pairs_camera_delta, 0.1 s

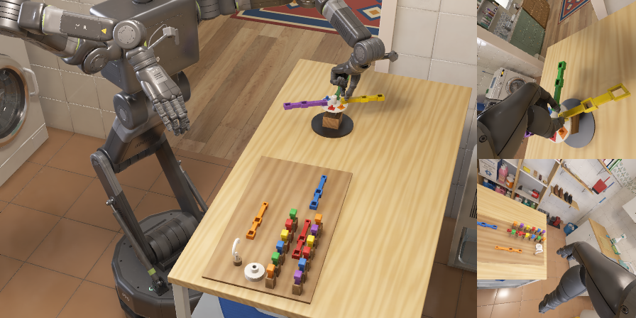R -169 -104 1681, 3 77 63, 68 45 -58, 96, tips 15 -12 123, 21 106 124, 4 106 125, -13 107 122, -28 104 102. L 344 -208 2201, -12 86 50, 32 51 -80, 2, tips 15 -34 123, 16 -59 124, 6 -43 69, -10 -41 61, -21 -39 57. Base. Camera 1352, -3 -78 -63

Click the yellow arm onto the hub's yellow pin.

R: position x=+0 y=+0 z=+0 rotation rx=-0.1 ry=+0.0 rz=-0.1 | L: position x=-3 y=-14 z=-14 rotation rx=-0.1 ry=+0.0 rz=-0.1 grip=+15 thumb thumb_x=+0 thumb_y=+9 thumb_z=+1 index index_x=-1 index_y=-9 index_z=+1 middle middle_x=+0 middle_y=-1 middle_z=+1 ring ring_x=+0 ring_y=+1 ring_z=+5 little little_x=+0 little_y=+0 little_z=+2 | base forward=+0 left=+0 turn_left=+0.0
